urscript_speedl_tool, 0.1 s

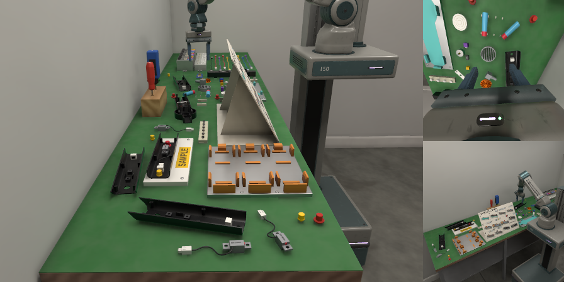R -61 294 1611, 1 100 0, -98 1 -20, 72. Base. Camera 446, -1 40 91, 100 1 0

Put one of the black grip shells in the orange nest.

speedl(in_tool([-0.167, 0.113, 0.117, 0.00, 0.00, 0.00]), a=5)
rq_move(88)
set_base([0.000, 0.000, 0.00])
